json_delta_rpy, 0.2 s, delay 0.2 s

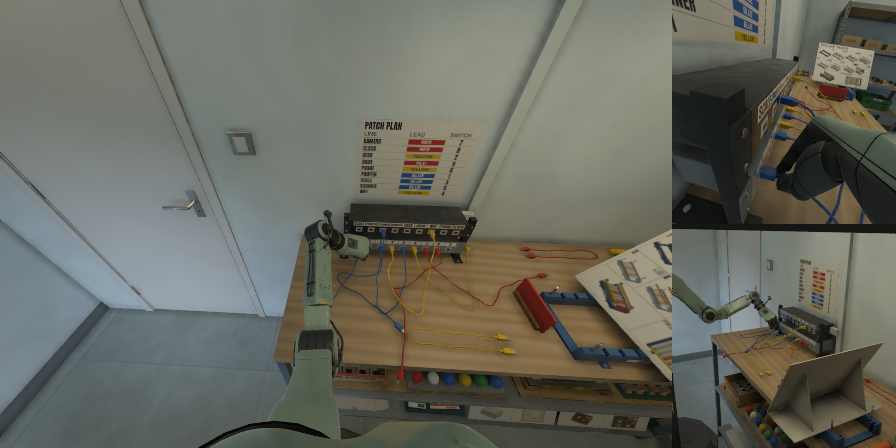R 503 -555 74, 26 -37 -89, -78 -63 3, 0, tips 13 48 149, 22 66 151, 8 53 84, -14 49 75. Base. Head -43 41. Camera 86 -52 782, 55 -51 -66, -68 -74 0

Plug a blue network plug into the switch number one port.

{"arm": {"position": {"x": -8.6, "y": 5.7, "z": -0.9}, "thumb": {"thumb_x": -0.5, "thumb_y": -13.2, "thumb_z": 1.1}, "index": {"index_x": -1.9, "index_y": 15.7, "index_z": 2.0}, "middle": {"middle_x": 0.0, "middle_y": 0.0, "middle_z": 3.4}, "ring": {"ring_x": 0.0, "ring_y": -0.3, "ring_z": 3.5}}, "base": {"forward": 0.6, "left": 0.0, "turn_left": 0.1}}
